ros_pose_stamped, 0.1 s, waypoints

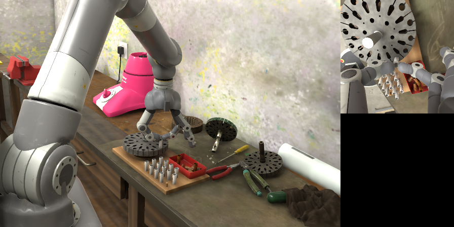R 482 385 81, 0 0 -100, 98 -21 0, 5, tips 0 -17 158, 30 96 176, 0 11 160, -30 95 176. Camera -4 -672 611, 41 84 -35, 91 -42 5
pose: {position: {x: 0.4824, y: 0.3849, z: 0.0810}, orientation: {x: 0.777, y: 0.630, z: -0.001, w: 0.000}}
gripper: {position: 0.0051}
thumb: {thumb_x: 0.0000, thumb_y: -0.0170, thumb_z: 0.1582}
index: {index_x: 0.0303, index_y: 0.0956, index_z: 0.1757}
middle: {middle_x: 0.0000, middle_y: 0.0113, middle_z: 0.1601}
ring: {ring_x: -0.0303, ring_y: 0.0951, ring_z: 0.1763}

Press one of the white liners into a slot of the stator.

pose: {position: {x: 0.4827, y: 0.3844, z: 0.0732}, orientation: {x: 0.780, y: 0.626, z: 0.000, w: 0.001}}
gripper: {position: 0.0013}
thumb: {thumb_x: 0.0000, thumb_y: -0.0128, thumb_z: 0.1556}
index: {index_x: 0.0303, index_y: 0.0962, index_z: 0.1756}
middle: {middle_x: 0.0000, middle_y: 0.0039, middle_z: 0.1562}
ring: {ring_x: -0.0303, ring_y: 0.0954, ring_z: 0.1763}
